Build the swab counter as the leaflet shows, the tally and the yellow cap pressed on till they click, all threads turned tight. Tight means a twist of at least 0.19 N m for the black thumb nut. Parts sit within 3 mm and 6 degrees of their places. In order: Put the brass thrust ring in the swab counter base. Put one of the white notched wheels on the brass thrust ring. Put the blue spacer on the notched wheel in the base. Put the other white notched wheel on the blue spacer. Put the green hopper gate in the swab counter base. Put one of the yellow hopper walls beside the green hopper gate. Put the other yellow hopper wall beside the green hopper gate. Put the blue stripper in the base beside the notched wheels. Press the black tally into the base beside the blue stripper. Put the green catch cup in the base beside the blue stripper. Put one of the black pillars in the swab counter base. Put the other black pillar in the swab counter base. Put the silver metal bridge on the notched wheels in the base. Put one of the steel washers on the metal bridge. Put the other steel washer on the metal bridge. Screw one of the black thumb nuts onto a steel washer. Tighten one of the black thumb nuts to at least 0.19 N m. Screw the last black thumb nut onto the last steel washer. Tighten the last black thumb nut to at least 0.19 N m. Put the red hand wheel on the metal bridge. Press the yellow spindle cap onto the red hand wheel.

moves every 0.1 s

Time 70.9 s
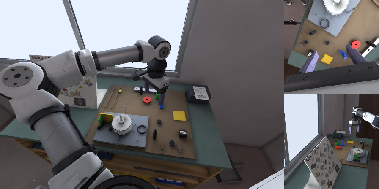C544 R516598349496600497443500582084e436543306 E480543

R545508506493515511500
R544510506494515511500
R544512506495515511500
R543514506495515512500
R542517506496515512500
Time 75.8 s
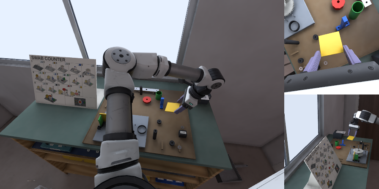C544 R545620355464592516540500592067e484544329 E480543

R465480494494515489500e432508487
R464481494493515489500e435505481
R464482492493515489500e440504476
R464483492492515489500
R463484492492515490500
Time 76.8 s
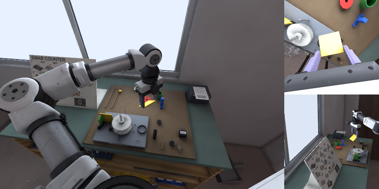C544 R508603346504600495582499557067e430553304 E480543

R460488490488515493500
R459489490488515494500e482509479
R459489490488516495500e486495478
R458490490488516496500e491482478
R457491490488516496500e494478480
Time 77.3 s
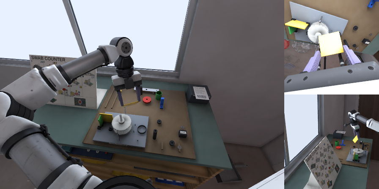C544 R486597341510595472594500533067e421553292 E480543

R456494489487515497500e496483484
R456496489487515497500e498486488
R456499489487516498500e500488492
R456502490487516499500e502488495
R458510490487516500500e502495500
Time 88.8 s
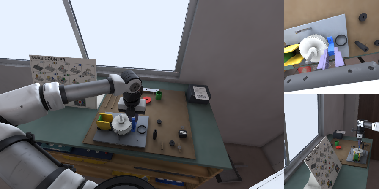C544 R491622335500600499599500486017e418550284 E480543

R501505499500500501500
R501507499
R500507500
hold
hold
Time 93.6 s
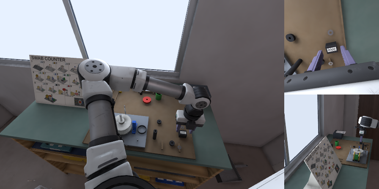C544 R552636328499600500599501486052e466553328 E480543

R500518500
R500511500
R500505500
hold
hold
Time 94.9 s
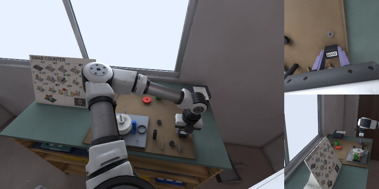C544 R552641328500600500599500487035e466555329 E480543

R500493500
R497484499
R485470497
R471462495
R459462494
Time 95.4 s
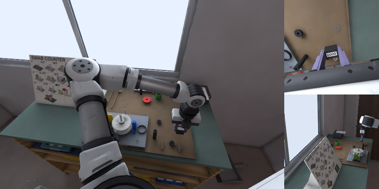C544 R545628326500600500599500486035e459549324 E480543

R452469492e447500470
R447477492e444509466
R444482491
R442488491
R442494491
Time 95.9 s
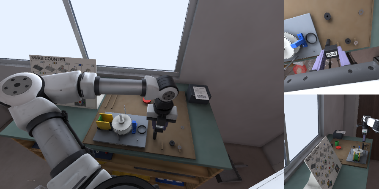C544 R517618322500600500599500486035e432549304 E480543

R443504491
R446514492
R459527494
R473536496500501500500
R487532498
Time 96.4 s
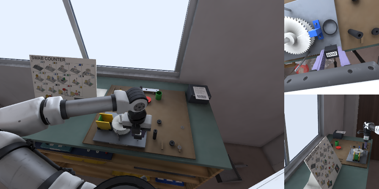C544 R496630319501600500599499486035e415557282 E480543

R496520499
R500509500
hold
hold
hold
R501502500
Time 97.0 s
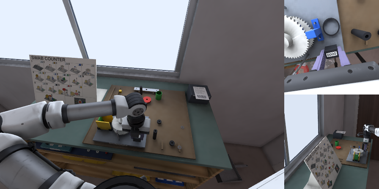C544 R496633319500600500599500486035e414560282 E480543

R501506500499500501500
R501508500
R500507501
R500504500
R500502500
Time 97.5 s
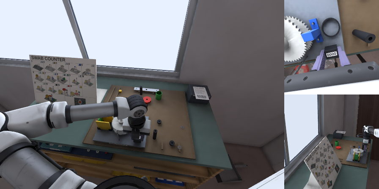C544 R496636319499600499599500486035e415561284 E480543

hold
R500500500
R500501500
R500507500
R500513500
R500513500
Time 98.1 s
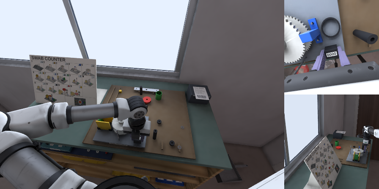C543 R496638319500600499599500486035e415562284 E480543

R500514501
R500515500
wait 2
R500506501
R500499501
R500497500
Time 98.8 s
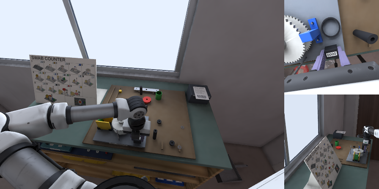C544 R496637319500600499599500486035e415561284 E480543

hold
hold
R501497501500500500511
hold
hold
hold
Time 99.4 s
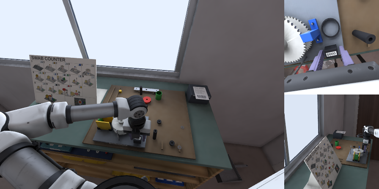C544 R496637319500600499599500486046e415561284 E480543

hold
R499500499
hold
hold
hold
R500494500
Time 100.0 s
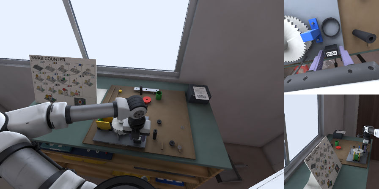C544 R496637319500600499599500486046e415561284 E480543

R501486502500500500510
R504471508
R508461518
R513462531
R518471541
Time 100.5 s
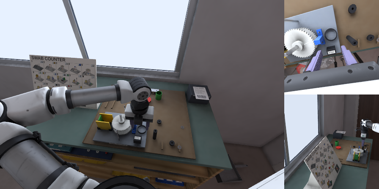C544 R500621328500600499599500486056e418554287 E480543

R521480548
R522485550500499500500
R523490551
R523493552
R522496552
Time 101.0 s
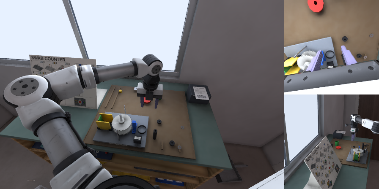C544 R511615354499600499599500487056e433552306 E480543

R522499552
R523502552
R523504553
R522507552
R521510551
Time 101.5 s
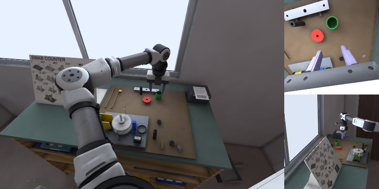C544 R523616380499600498599500486056e452556322 E480543

R519515545
R516518538
R510519526
R506517515
R502511507
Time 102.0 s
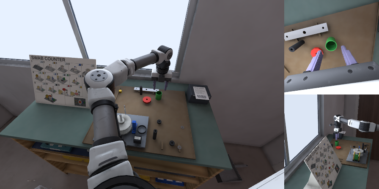C544 R529624395499600499599500487056e466562330 E480543

hold
hold
hold
R499508499501499500500
R499516499
R499524500
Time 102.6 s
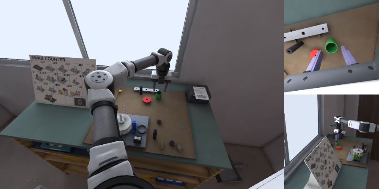C544 R529626395499600500599501487056e466564330 E480543

R499526501
R500522500
R500513500
hold
hold
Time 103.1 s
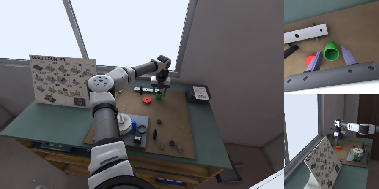C544 R529636395499600500599501487056e466568331 E480543

R500500500
R500500500500500499497
hold
R500500500500500500500
hold
hold
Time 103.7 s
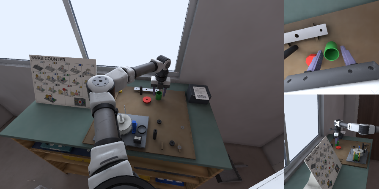C544 R529636395500600500599500487053e466569330 E480543

R500500500500500500497
hold
R500500500500500500497
hold
R500500500500500500497
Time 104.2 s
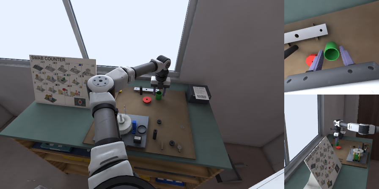C544 R529636395500600500599500487047e466569330 E480543

hold
R500500500500500500497
hold
R500500500500500500497
hold
R500501500500500500497
hold
R500500500500500500497
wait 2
R500494500
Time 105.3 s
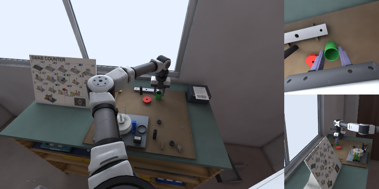C544 R529636395500600500599500487039e466569330 E480543

R498486496500498500500
R491479481500492500500
R483477464500486500500
R478480453500482500500
R477486449500481500500
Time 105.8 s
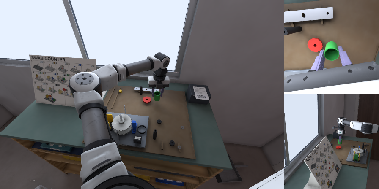C544 R523627383500600501600500504039e454561325 E480543

R477492447500481500500
R476494447499482500500
R475496446499482500500
R476497446499481500500
R476499446499481500500
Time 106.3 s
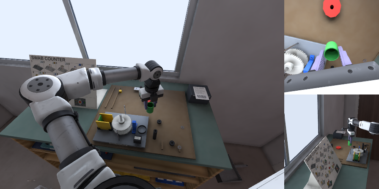C544 R511624356499600501593500536039e435554309 E480543

R476500447499481500500
R478505451499482499500
R481510458499485500500
R488513474499491500500
R495512490
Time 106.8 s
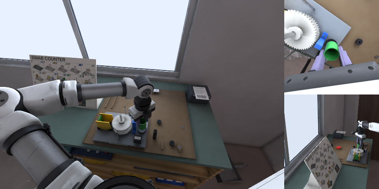C544 R501627334499600500580500560039e422552293 E480543

R500508499500499500500
hold
R500500500500500500500
hold
R500500500
R501503500
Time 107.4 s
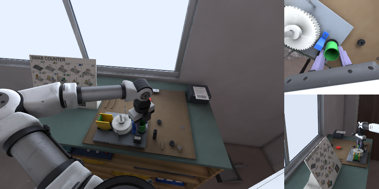C544 R501629333499600500580500560039e422553293 E480543

R501505500499500500500
R500506500
R500506500
hold
hold
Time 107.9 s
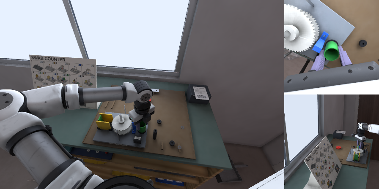C544 R501632333499600499580501560039e422554294 E480543

hold
R500503500
R500505500501501500500
R500504500
R500501500500500500500
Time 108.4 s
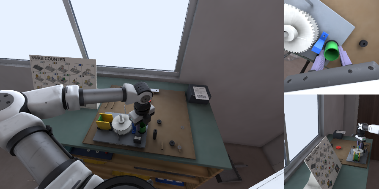C544 R501633333499600500580500560039e422555294 E480543

hold
hold
R500501501500500500511
hold
hold
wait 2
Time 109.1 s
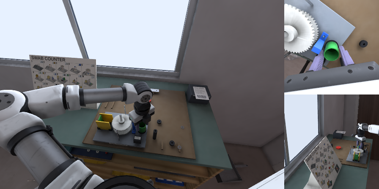C544 R501633333499600500580501560050e422555294 E480543

hold
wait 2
R499493500
R501484499500501500497
R510471494500505500500
R520465487500511500500
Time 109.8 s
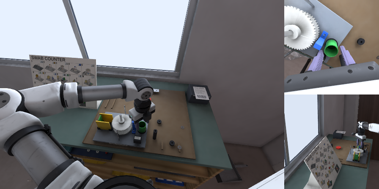C544 R502627333500600500581500558050e423552294 E480543

R529471482500514500500
R533483479500514500497
R528495483499511500500
R519502488499508499497
R510504494499504499500
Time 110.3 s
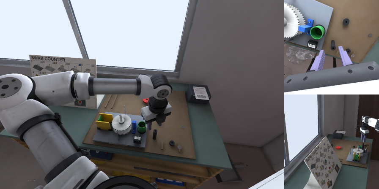C544 R516619324500600500592501540041e430548301 E480543

R503502497500502500497
hold
R500500500500500500497
R500501500500500500496
R500508500
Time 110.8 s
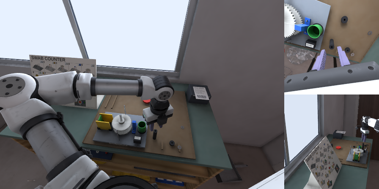C544 R517620324500600500592501538034e430548302 E480543

R500516500
R500524501
R500527501
R500522500
R500513500
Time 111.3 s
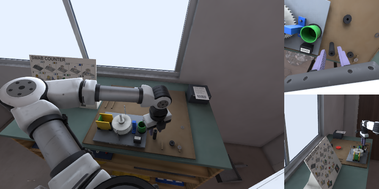C544 R517630324499600500592501538034e431553304 E480543

R500505500
hold
hold
R500500500500500499466
hold
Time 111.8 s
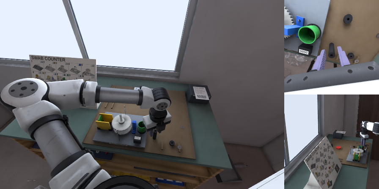C544 R517632324500600500592500538033e431553304 E480543

hold
hold
hold
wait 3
R500493500
R499485500
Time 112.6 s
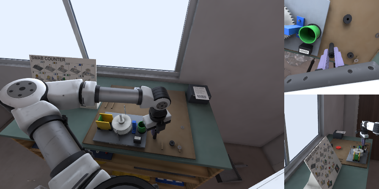C544 R517630324500600500593500538016e430553304 E480543

R491470499
R481459498
R469456497
R460461496
R454467496
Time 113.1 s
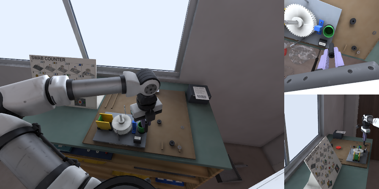C544 R505612323501600500592499538016e422547289 E480543

R451472495
R449476495
R449480495
R451488495e486508454
R457496495
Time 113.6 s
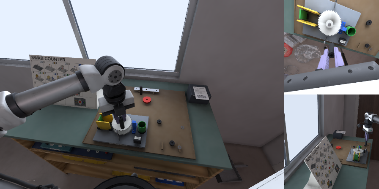C544 R478601320501600500592499538016e411550263 E480543

R473504497
R490509499
R499508500
hold
hold
hold
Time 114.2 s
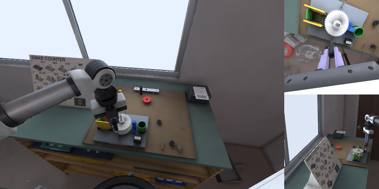C544 R473603319501600500593500538016e409553257 E480543

R501503501500501501500
R500506501
R500508500
R500508500
hold
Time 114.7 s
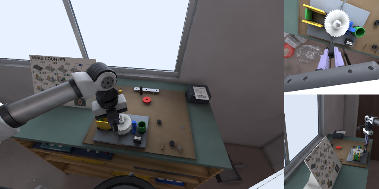C544 R473606320500600500593501537016e409554258 E480543

hold
R500500500
hold
R500501500
R501503498502500501500
R502506497504500501500
R501508498
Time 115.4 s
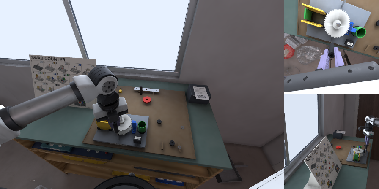C544 R474608319498600502593501537016e408554257 E480543

R500509499
R500506500
R500502500499500500500
hold
hold
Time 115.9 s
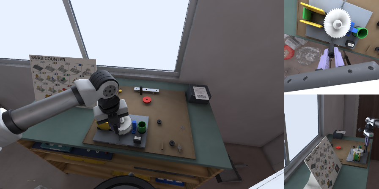C544 R474610319498600503593501537016e408555256 E480543

R500506501498500499500
R499513502496500498500
R500522502
R500529501
R500533500
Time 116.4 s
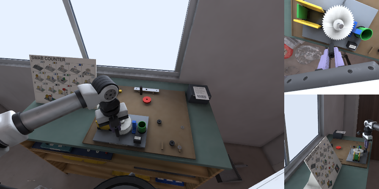C544 R474618319500600499593500537016e407559259 E480543

R500533500
R500524500
R500513500
hold
R500501500
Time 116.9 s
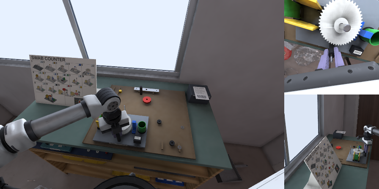C544 R473628319500600499593500537016e407564259 E480543

hold
hold
R500501501500500500512
hold
hold
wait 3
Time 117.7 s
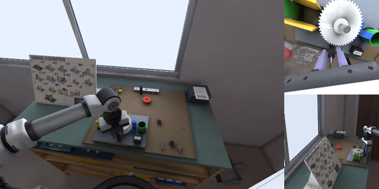C544 R474629320500600499593500537028e407564259 E480543

hold
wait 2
R500494500
R500485500500500500506
R500470500
R501459503
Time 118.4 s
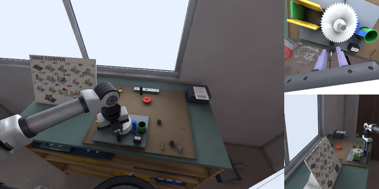C544 R474620320500600499593500537028e407561259 E480543

R506461518
R511471535
R515483548
R516491552
R517497553
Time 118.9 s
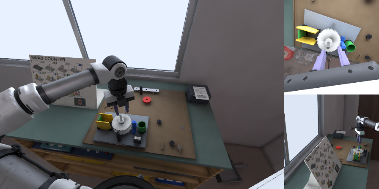C544 R480609340500600499593501537034e413554276 E480543

R517500554
R517502554
R516504554
R516505553
R516506553501499500500
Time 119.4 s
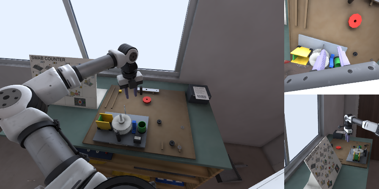C544 R488610367500600499593501537034e426555299 E480543

R516507554
R516509554
R516511553
R516512552
R514512547
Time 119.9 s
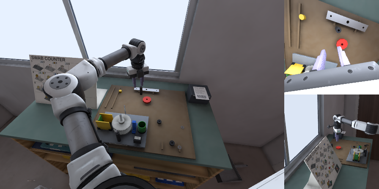C544 R497615394500600499593500538034e444559318 E480543

R512513541
R508513530
R505512520
R502508510
hold
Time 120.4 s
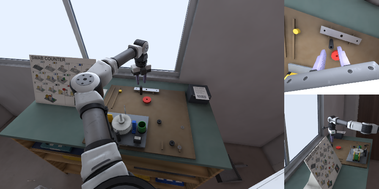C544 R500619405500600499593500538034e457563326 E480543

hold
hold
R499508500
R499517499
R499526499
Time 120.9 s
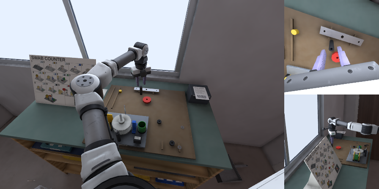C544 R500624405500600500593500538034e456565326 E480543

R500527500
R500522500
R500513500501500500500
hold
R500501500
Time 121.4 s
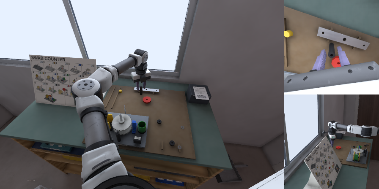C544 R500632405500600501593500538034e455569326 E480543

hold
R500500500500500500466
hold
hold
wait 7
R500494500
